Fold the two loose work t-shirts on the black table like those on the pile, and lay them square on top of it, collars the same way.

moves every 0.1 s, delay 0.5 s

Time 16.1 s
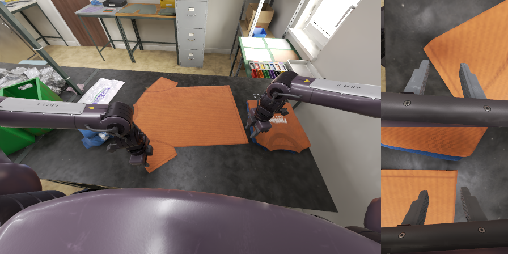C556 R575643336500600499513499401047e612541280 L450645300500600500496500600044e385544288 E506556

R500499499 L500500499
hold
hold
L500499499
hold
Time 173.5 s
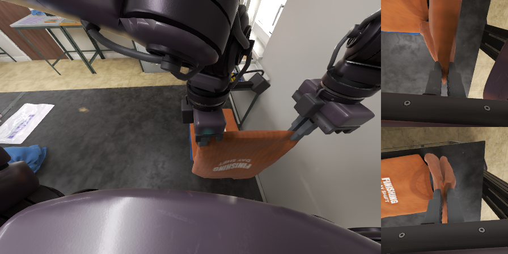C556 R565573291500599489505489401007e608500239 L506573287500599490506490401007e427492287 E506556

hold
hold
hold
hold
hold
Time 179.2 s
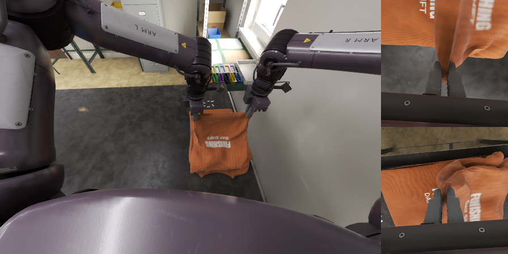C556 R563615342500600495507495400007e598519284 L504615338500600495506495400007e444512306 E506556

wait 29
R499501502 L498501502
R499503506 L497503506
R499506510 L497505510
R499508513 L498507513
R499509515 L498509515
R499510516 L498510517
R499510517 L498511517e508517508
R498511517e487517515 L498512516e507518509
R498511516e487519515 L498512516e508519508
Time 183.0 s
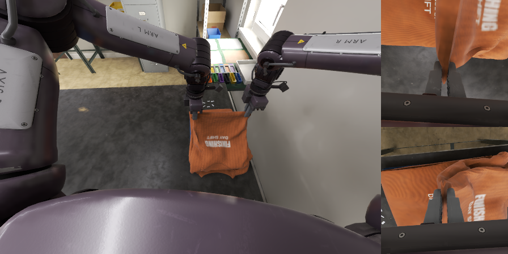C556 R563617345500600495507495400007e597520286 L504617341500600495506495400007e445513307 E506556

R499512515 L498512516e508520507
R498512516 L498512515e509519506
R498512515 L498512515e510520506
R498512515501500499500 L498513515e510523506
R499513515502500499500 L498514515501500500500e510523505
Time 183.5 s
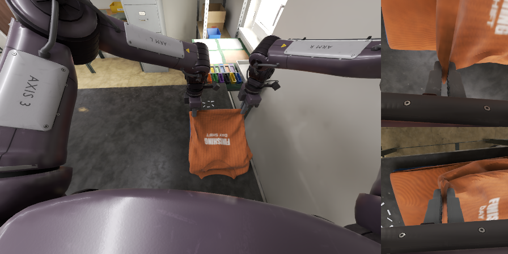C556 R563624355500600494507494400007e590526292 L503624351500600495506495400007e448520310 E506556

R499513514e484522510 L498514515502500500500e511522504
R499514513502501500500 L499514514e510522503
R499515513502501500500 L499514513502500500500e511521502
R499514513503500500500 L498514513503500500500e512522501
R498513511503500500500e482524507 L498514512
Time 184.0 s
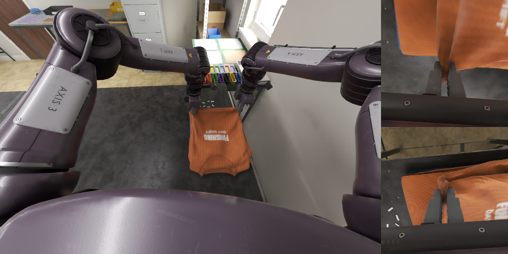C556 R563631364501600495507495400007e582533298 L503631360500600495506495400007e452530313 E506556

R499512509e482524506 L498512510502500500500e513518500
R499511506502500500500e484517504 L499510507e508518498
R499506504 L498507504502500500500e506516498
R500500502 L498501502e505508498
hold
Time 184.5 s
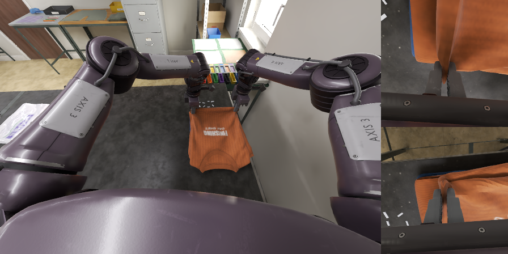C556 R562642373501600499507499400007e574547303 L502642369500600498507498400007e458543315 E506556

hold
hold
hold
hold
hold
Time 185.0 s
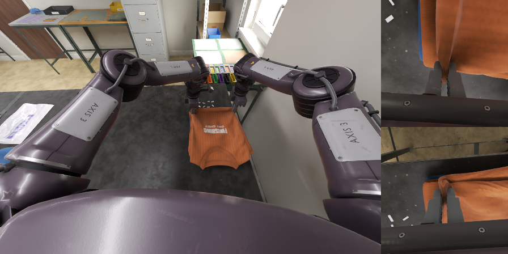C556 R562644376500600500507500400007e571549304 L502644372500600500507500400007e459547315 E506556

R500499496
hold
L498499498
hold
hold
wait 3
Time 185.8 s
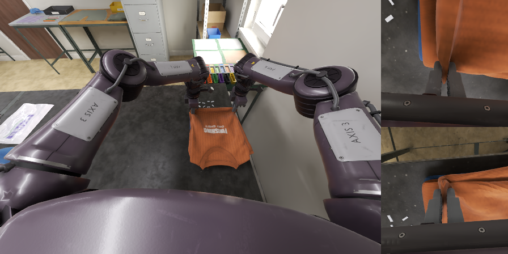C556 R562644376500600500507500400007e572549304 L502644372500600500507500400007e459547315 E506556

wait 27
R499502498500501500500 L499501498
R499505499 L499504499
R499506500 L499506500499500500500
R499505500 L499506500
R499506499 L498505500
R499505499 L498504500
R499503498
R499502497 L499501498
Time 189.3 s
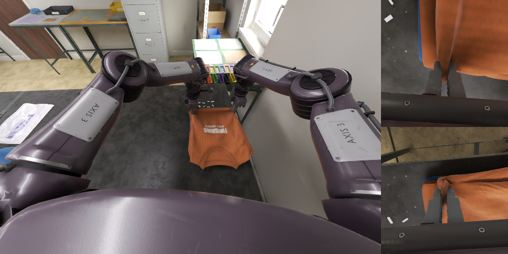C556 R562646376500600500506500400007e570550304 L502646372500600500507500400007e459548315 E506556

hold
hold
hold
hold
hold
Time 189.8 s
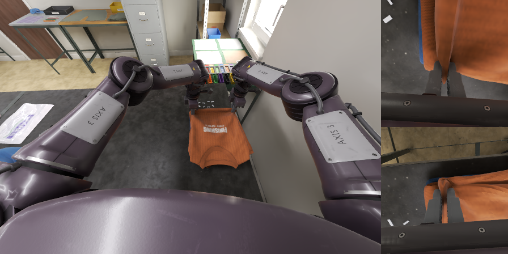C556 R562648377500600500506500400007e567553305 L502648373500600499507499400007e462550315 E506556

R499501497500500501509 L498501499501500500508
R499502498500500501522 L498501500501500500521
R499502499501500500500 L498501501502500501500
R498501500 L499501501
R499499500502500500500 L499500501502500500500
R499499499 L499499500e503508499
R499499499501500501497 L498499500502500500500
R499499499501499501500 L498500500
R499499502503500500510 L498499503502500500500
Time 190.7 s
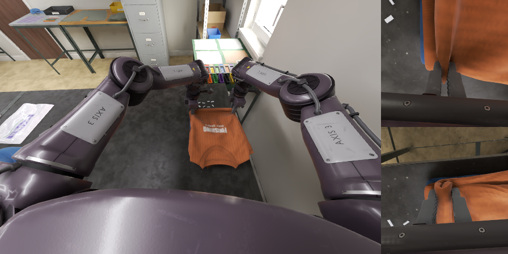C556 R562648378500600501506501400029e567554305 L502648374499600501507501400021e462551314 E506556

R499499506504500500500 L498499506504500500503
R499499508505500500504 L498498510505500501500
R498498510506500500506 L498498512506500501500
R499498511508500500500 L498498512508500500500
R499497510508500501500 L497496511509500500504
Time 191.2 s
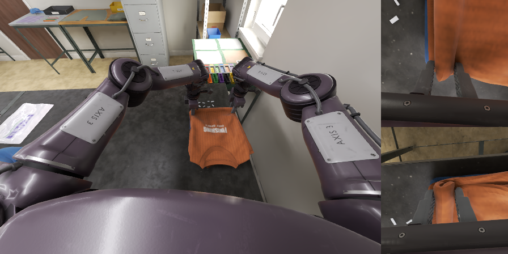C556 R562648379499600503507503400028e567554304 L502648375500600504507504400028e461551314 E506556

R499493506507500501496 L498493507507500500500
R499488502505500500505 L498489501504500500503
R500479498 L499480498503500500500
R500472497501500500503 L499472497501500500503
R499471495 L499471495
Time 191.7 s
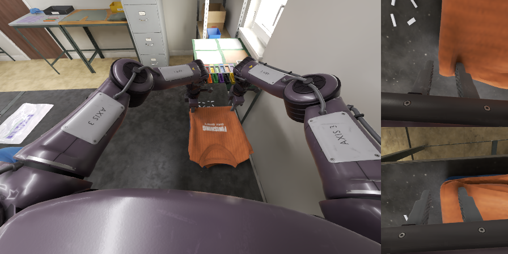C556 R561648385499599513507513401038e570553304 L501648381499599514506514401032e461551314 E506556

R499475493500500500503 L498475494500500500503
R499477492 L498477492
R498478490500500500503 L497478490
R497478487 L496478488
R497478484 L497479484500500500505
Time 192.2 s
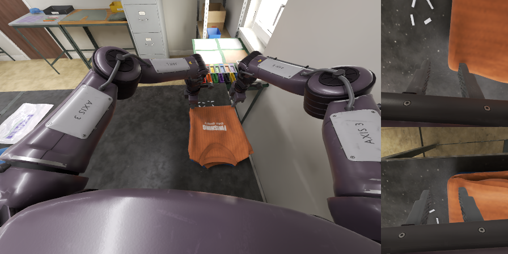C556 R561639387498598520507520402040e577547302 L501639383499598521506521403041e456544315 E506556

R497479482e509485493 L496480482
R496480480500500500505 L496480480500500500503
R496481478 L495481478
R496482477 L495483477
R496484478 L495485478
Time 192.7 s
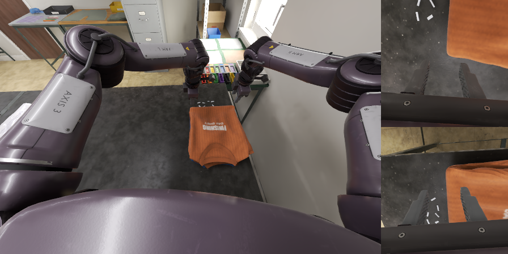C556 R561627383498598521507521402046e584539299 L501626379499598522506522403044e450535314 E506556

R496487480499500500504 L496487480499500500503
R496490484 L496491484
R497494487 L497493488
R498497492 L498496493
R499498497
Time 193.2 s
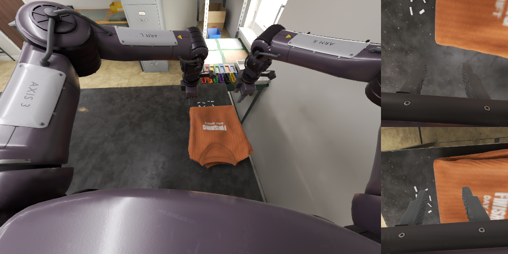C556 R559616373498598521507521402051e593531293 L499616369499598522506522403052e441527313 E506556

hold
hold
hold
hold
hold
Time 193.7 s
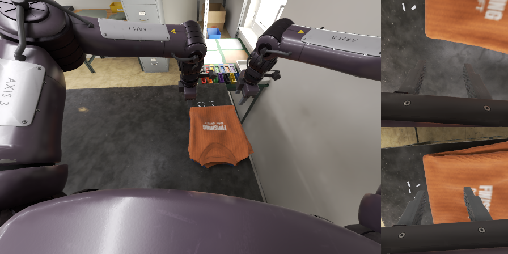C556 R558612366498598520507520402055e597528289 L498611362499598521506521402055e436524312 E506556

R499499499
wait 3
B500501500
B499506501
B497512501
B496518502
L495499498 B494524503
B493531504
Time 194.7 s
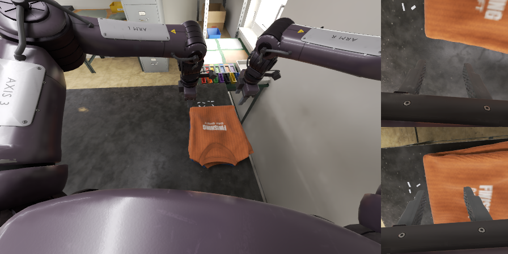C556 R558611366498598520507520402055e597528289 L498611362499598521506521402055e436524312 E506556

B492536504
B491540505
B490545506
B489550506
B488554506
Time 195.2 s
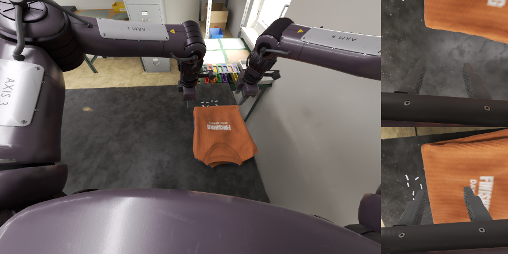C556 R557612366498598520507520402055e596528289 L497611362498598521506521402055e435524311 E506556

B486558507
B486561508
B485563508
B485565508
B485567508
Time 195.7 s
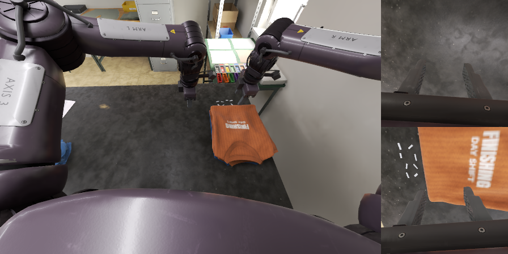C556 R557612366498598520507520402055e596528289 L497611362498598521506521402055e435524311 E506556

B485569508
B484569509
B483569509
B484568509
B485567508
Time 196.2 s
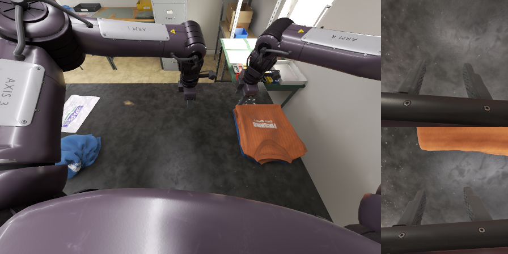C556 R558611366498598520507520402055e597528289 L497611362499598521506521402055e436524311 E506556

B485565508
B485563507
B486561507
B487557507
B488553507
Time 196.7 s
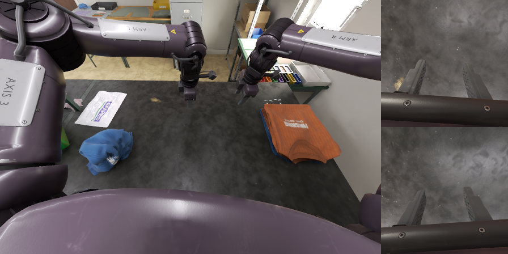C556 R558611366498598520507520402055e597528289 L498611362499598521506521402055e436524311 E506556

B489549506
B490545505
B491540505
B492534505
B494528504
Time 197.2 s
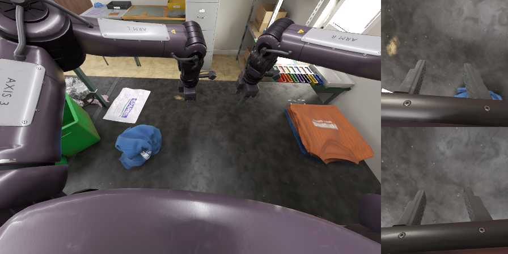C556 R558611366498598520507520402055e597528289 L498611362499598521506521402055e437524312 E506556

B495523503
B496517502
B497511501
B499505500
hold
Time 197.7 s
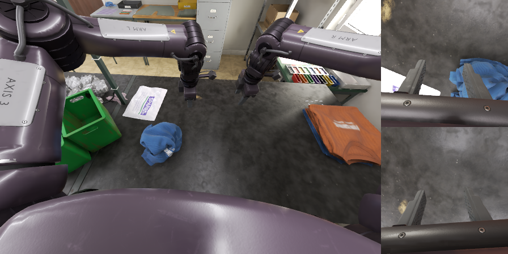C556 R558611366498598520507520402055e596528289 L498611362499598521506521402055e436524311 E506556

hold
E499494
E494473
E487444
E481421
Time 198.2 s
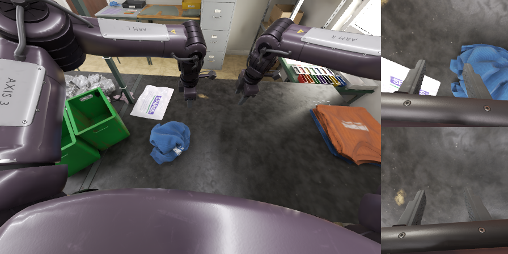C556 R558611366498598520507520402055e598528289 L498611362499598521506521402055e437524312 E506556

E479416
E484434
hold
hold
hold
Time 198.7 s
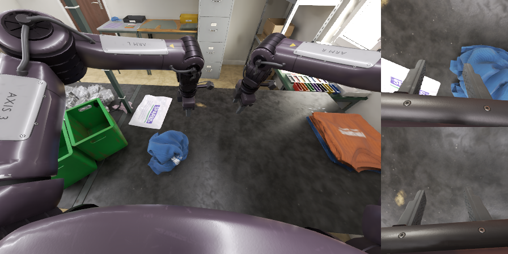C551 R555613366498598520509520402055e596530290 L495613360498598521508521403055e434526309 E505551

hold
hold
hold
hold
L496499497500498500500
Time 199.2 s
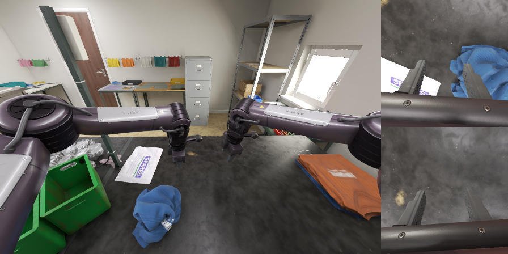C532 R544620366496598520516520403055e591536294 L485620357497598521515521403055e429532301 E500532

L493499495500495499500e498498499
L491499493500493499500e497495497
L490499492500492499500e497495497
L489499492500490499500
L487500492499489499500
L486500490499488498500
L485500489500487498500
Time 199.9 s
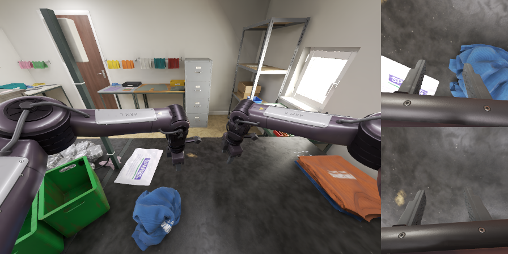C532 R544620366496598520516520403055e591537294 L484620356496598520519521404055e428532300 E500532

L484499488500486498500e490497496
L483499487499484498497e492493494
L482499487499483498500e490495494
L482500487499483498500e488502496
L482500487499482498500e487501495
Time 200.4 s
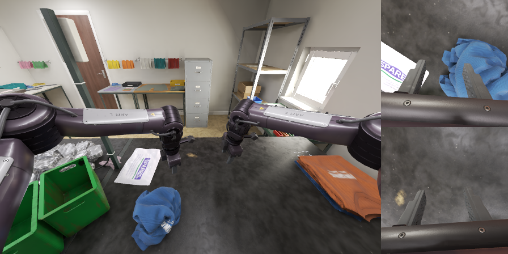C532 R544619366496598520516520403055e591536294 L477620352495598519538519409055e422530298 E500532

L482501486499482498500e492496494
L483500486499482498500e491496493
L484499486499482498500
L485500487499482498500
L485500487499481498500
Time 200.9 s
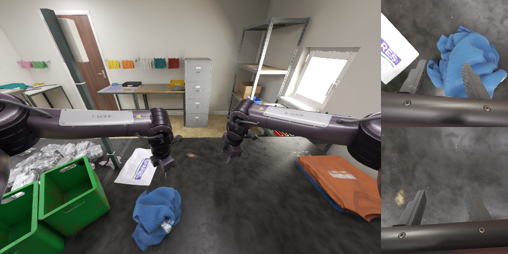C532 R544620366496598520516520403055e591537294 L468620346493599516564516425052e415529295 E500532

L485500487499482498500e490501494
L486500487499482498497e493494492
L488500487499482498497e493496493
L488500487499482498500
L489500488499482498500
